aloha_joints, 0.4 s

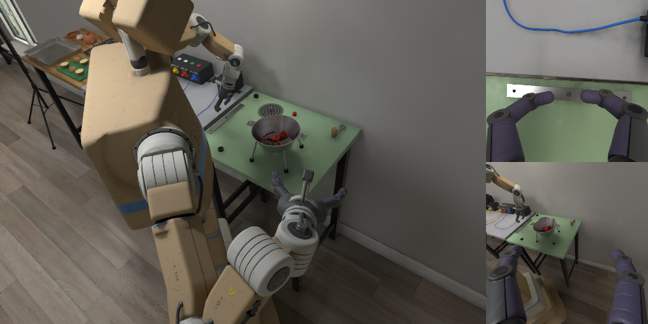R joints -4 57 54 133 -84 34 172, 301 -301 466, 44 80 -41, 84 -53 -12, 126, tips 0 -74 146, 0 74 147. L joints 71 57 -123 65 -60 -3 -33, 246 604 68, -26 27 -93, 74 67 -1, 33, tips 0 26 130, 0 -25 131. Torso joints 696. Base. Camera 97 -765 1046, 11 70 -70, 96 -25 -10
[1.238, 0.990, -2.139, 1.138, -1.042, -0.058, -0.575, 0.27, 0.000, 0.026, 0.130, 0.000, -0.025, 0.131, -0.077, 0.995, 0.938, 2.321, -1.467, 0.596, 3.007, 1.00, 0.000, -0.074, 0.146, 0.000, 0.074, 0.147, 0.696, 0.000, 0.000, 0.000]

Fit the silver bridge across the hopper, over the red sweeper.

[1.106, 0.907, -2.143, 1.002, -0.951, -0.079, -0.658, 0.26, 0.000, 0.025, 0.130, 0.000, -0.024, 0.131, -0.078, 0.994, 0.938, 2.320, -1.467, 0.595, 3.006, 1.00, 0.000, -0.074, 0.146, 0.000, 0.074, 0.147, 0.697, 0.000, 0.000, -0.001]
